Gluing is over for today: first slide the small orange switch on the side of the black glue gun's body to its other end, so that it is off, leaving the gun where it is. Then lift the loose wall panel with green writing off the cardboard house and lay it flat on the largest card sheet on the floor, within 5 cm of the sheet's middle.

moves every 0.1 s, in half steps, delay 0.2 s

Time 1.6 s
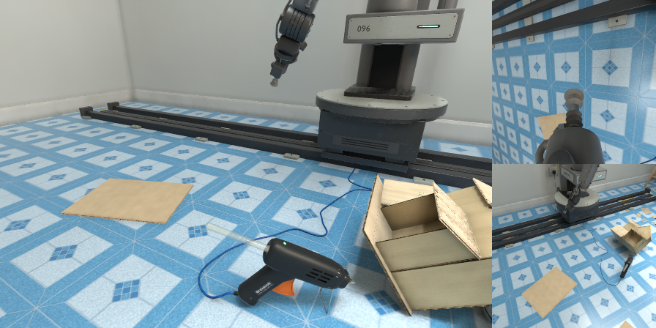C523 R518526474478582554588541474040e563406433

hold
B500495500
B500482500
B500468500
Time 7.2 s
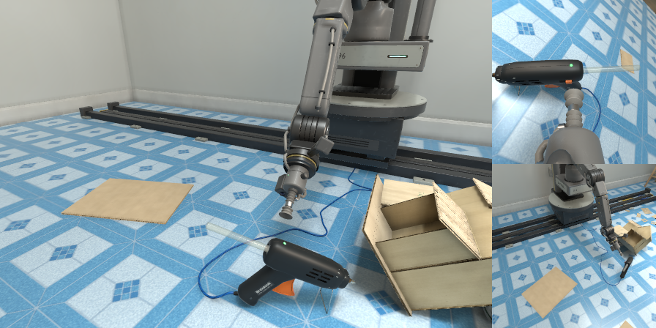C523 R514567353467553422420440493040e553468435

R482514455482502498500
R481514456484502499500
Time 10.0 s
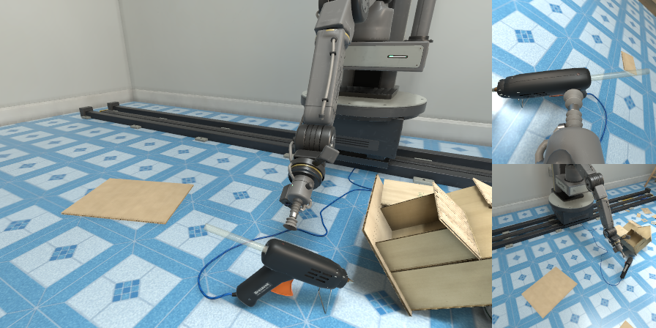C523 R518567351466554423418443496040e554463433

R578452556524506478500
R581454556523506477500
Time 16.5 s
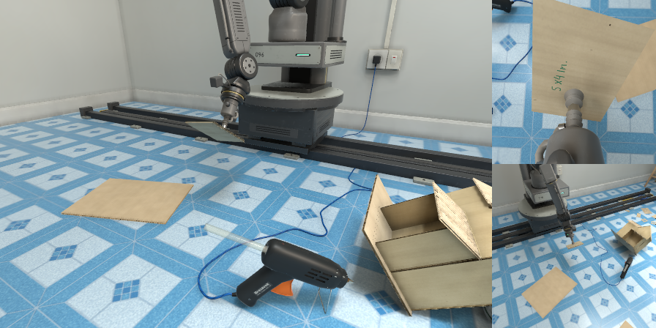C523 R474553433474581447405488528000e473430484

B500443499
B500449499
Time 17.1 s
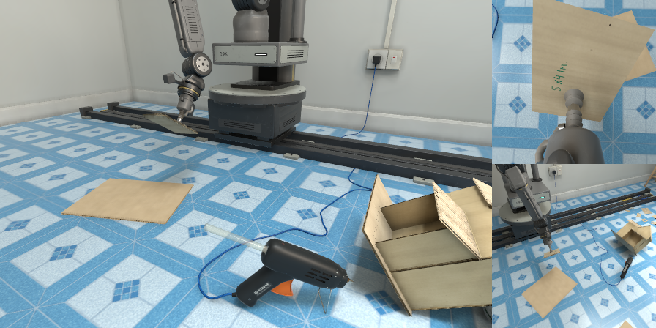C523 R442553450474581447405488528000e443430501

B500486500
B500493500
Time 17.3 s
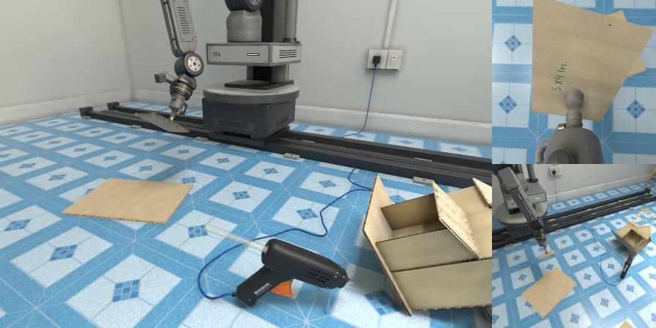C523 R437553454474581447405488528000e438430504

hold
hold
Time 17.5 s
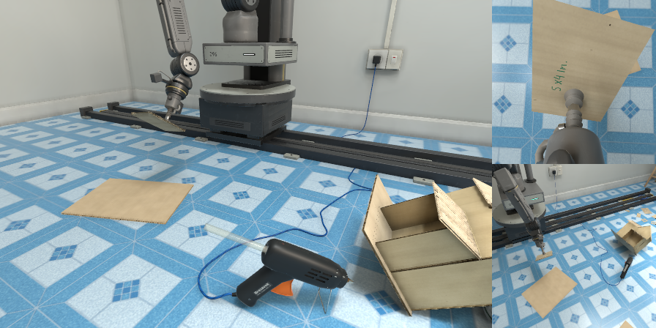C523 R434553455474581447405488528000e437430505

R486526486508502496500
R470554468515504491500
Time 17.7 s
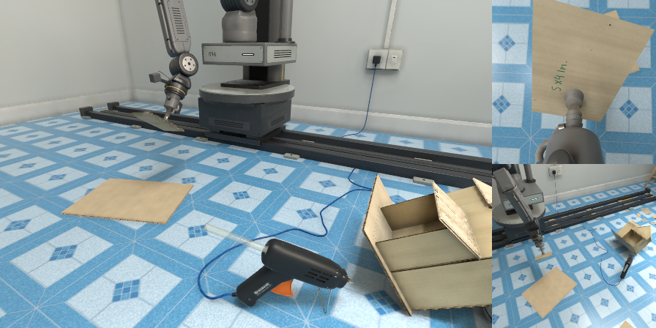C523 R434553455474581447405488528000e437430505

R462570460521504490500
R458576458522504488500
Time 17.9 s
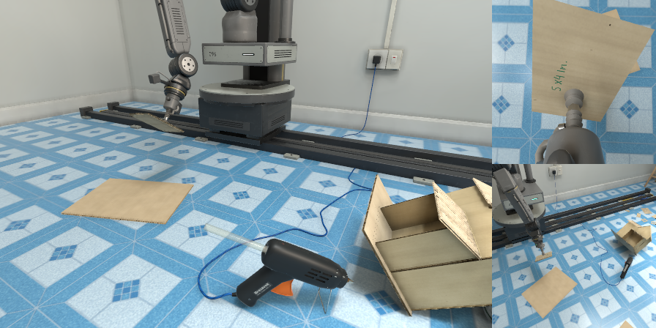C523 R432557452476584451405489529000e438434502

R457580457522506488500
R458580458522506488500
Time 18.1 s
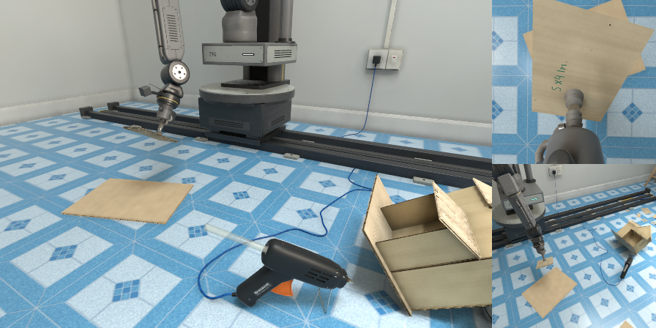C523 R428565448478588458405491529000e442442498

R463582459522504488500
R466584461521502490500
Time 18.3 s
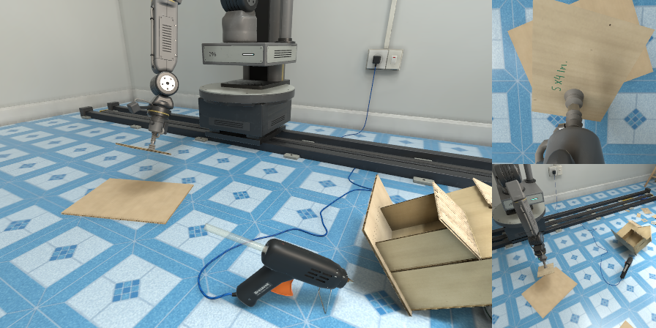C523 R423574443482593467405493531000e449452492

R478580471516500494500
R488574485511500495500
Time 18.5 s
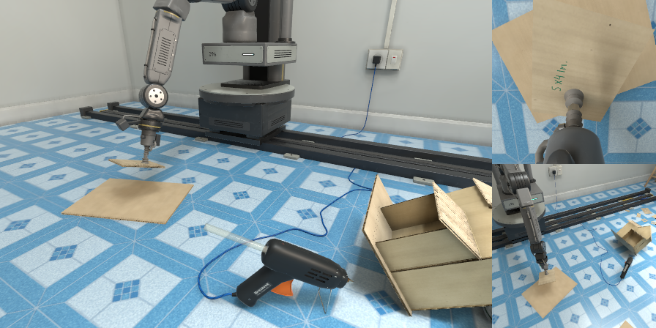C523 R419584439486596475405495531000e456468490

R493558496
R498542499
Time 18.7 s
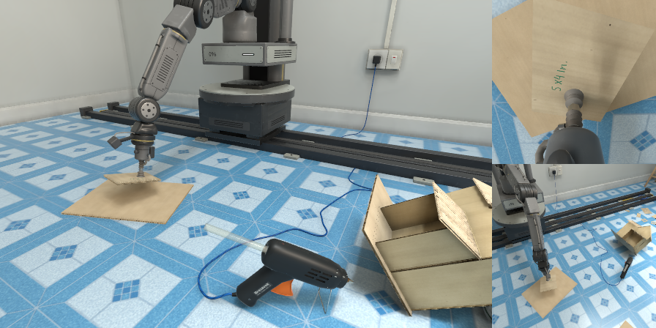C523 R417592436489597481405495531000e458482494

R498526499
R500518500500500500500
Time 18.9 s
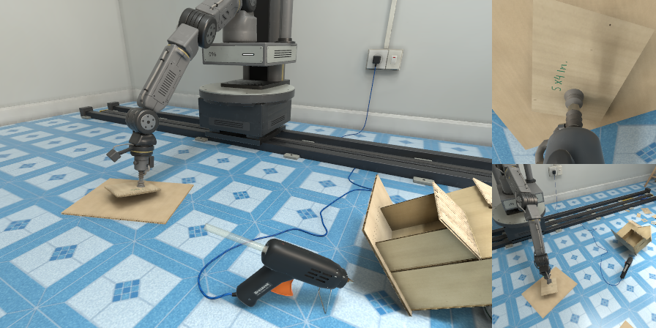C523 R417598436490598482405496531000e458491498

R499512502
hold
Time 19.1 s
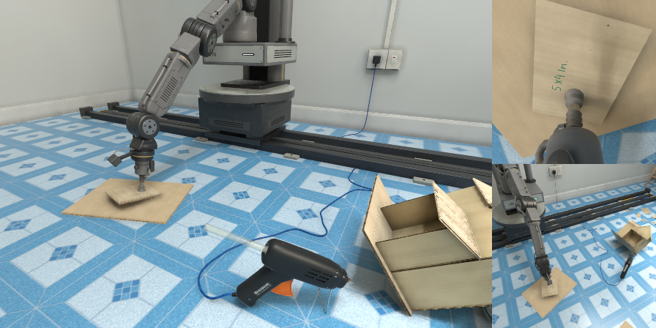C523 R417600436490598482405495531000e458495500

hold
R499506502499500502530
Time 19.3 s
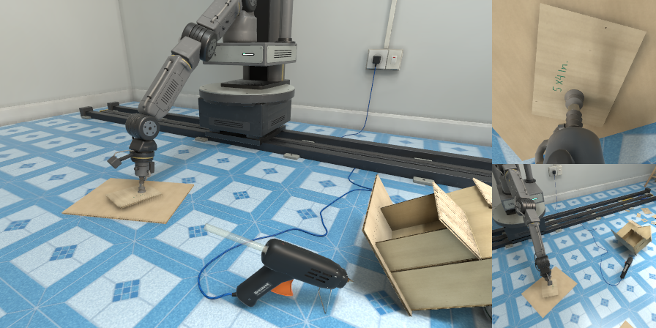C523 R417600436490598482405496531000e457496501

hold
hold
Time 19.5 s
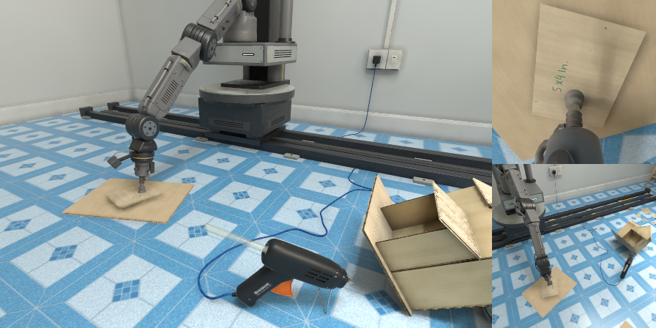C523 R417600436490598482405496531000e457496501

hold
hold
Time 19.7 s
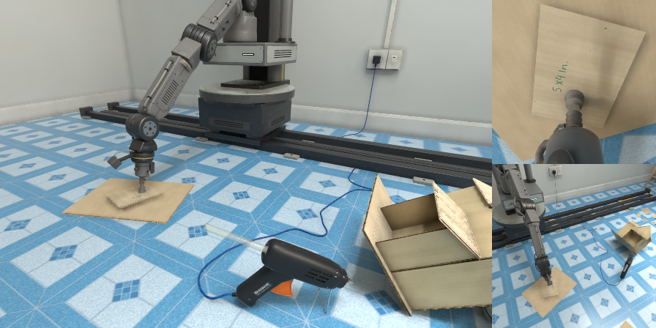C523 R417601436490598483405496531040e457496501

hold
R497496501
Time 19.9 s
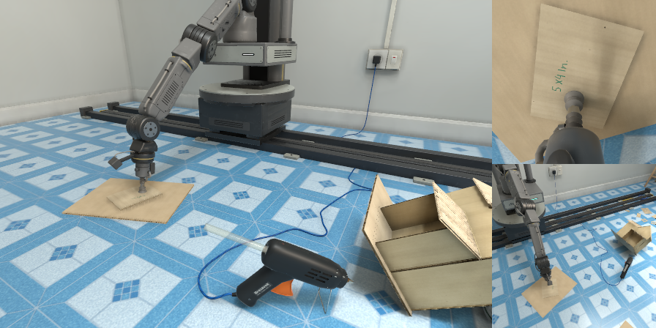C523 R417601436490598482405496531040e457496501

R497476501
R498454499497502501500
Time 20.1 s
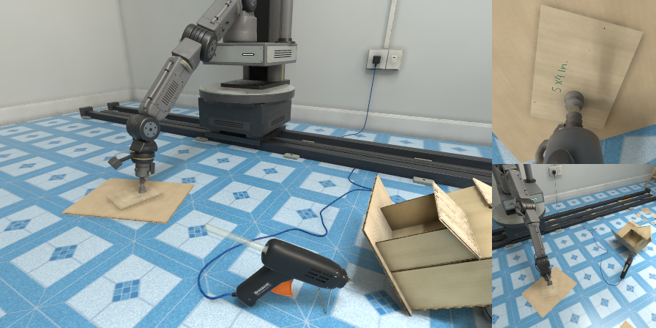C523 R417601436490598482405495531040e457495501

R501432498491502503500
R500420500485502509500e478368464
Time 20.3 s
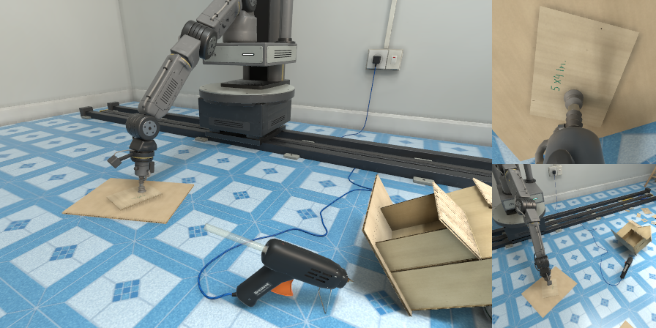C523 R416598436489598482405495531040e458486495

R502418501478502512500e460374488
R502424504474502514500
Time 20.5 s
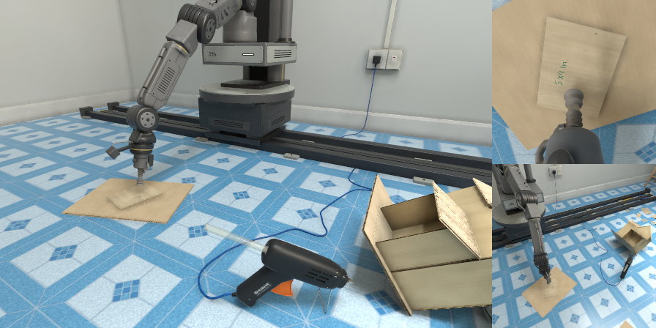C523 R416590436487596477405495532040e456471491

R502428504473502516500
R502432501474500514500
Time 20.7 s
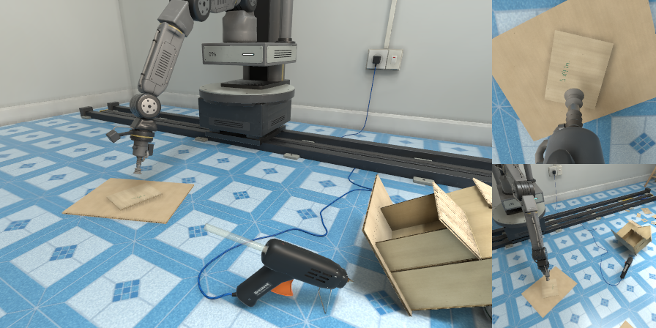C523 R416581436482593468406493534040e450458492

R498454499482500509500
R498482499
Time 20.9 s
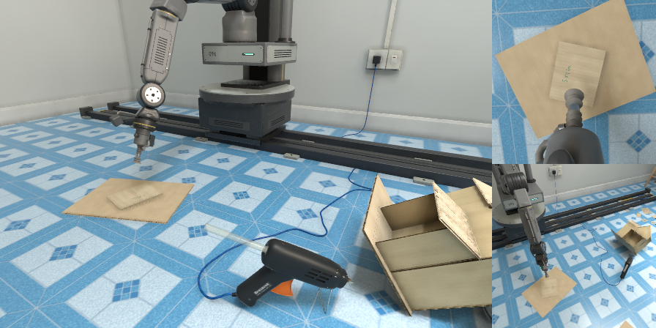C523 R417573436476588459407491535040e442451496

hold
hold
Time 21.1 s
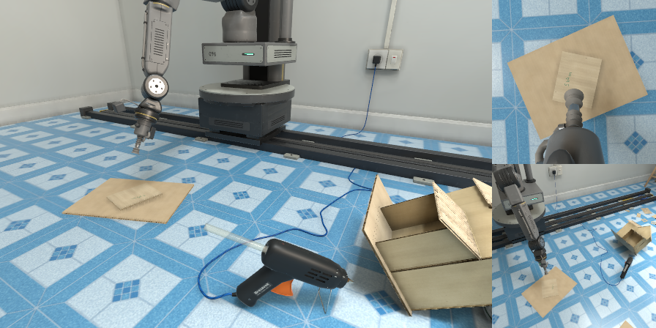C523 R417569436474585454407490535040e440449498

hold
hold
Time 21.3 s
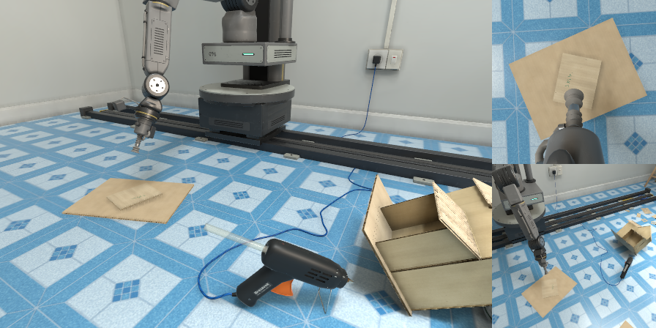C523 R417568436474585454407490535040e440449498

hold
hold
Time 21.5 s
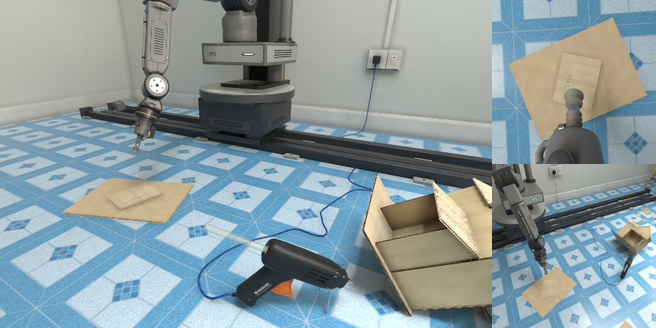C523 R417569436474585454407490535040e440449498

hold
hold
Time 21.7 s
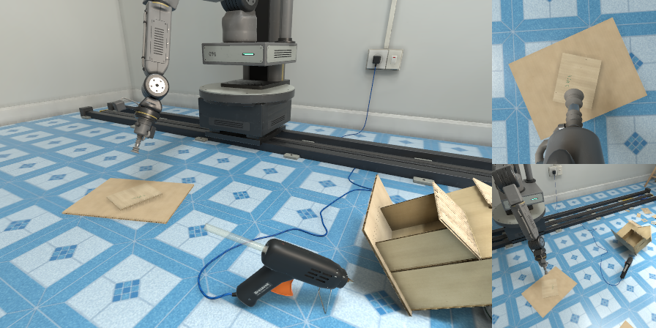C523 R417569436474585454407490535040e440449498

hold
hold
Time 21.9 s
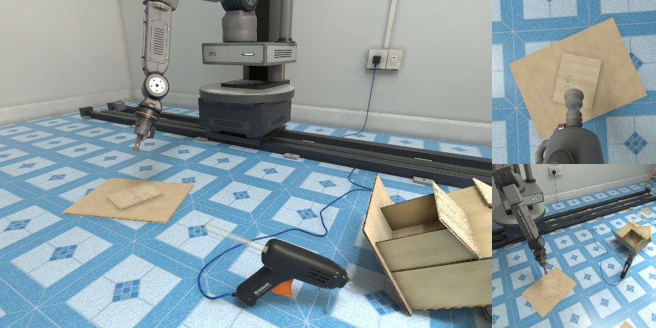C523 R417569436474585454407490535040e440449498

done
